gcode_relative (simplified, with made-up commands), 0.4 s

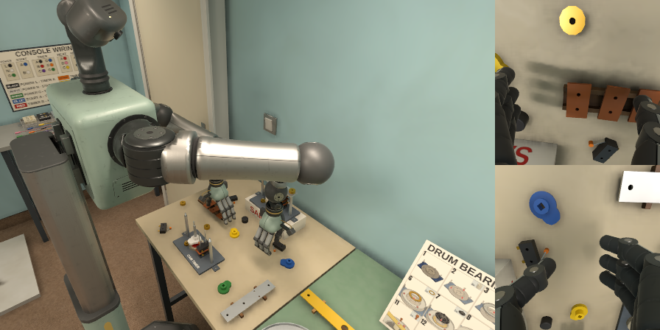R 445 -244 102, -5 0 -100, -99 -9 5, 48, tips 0 -34 145, 23 33 146, 0 32 147, -23 32 147. L 440 80 48, 1 -1 -100, -8 100 -1, 126, tips 0 74 145, 23 -74 146, 0 -74 147, -23 -74 146. Base. Camera -138 -809 939, 54 65 -53, 77 -64 0

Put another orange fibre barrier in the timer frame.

T1 G91 G1 X0.0 Y0.0 Z0.0 A0.0 B0.0 C0.0 S48.4
T2 G91 G1 X5.5 Y0.0 Z5.0 A0.0 B0.1 C-20.0 S111.6
T2 M100 (thumb) 0.0 -11.7 0.3
T2 M100 (index) 0.0 10.8 0.2
T2 M100 (middle) 0.0 11.7 0.2
T2 M100 (ring) 0.0 11.4 0.3
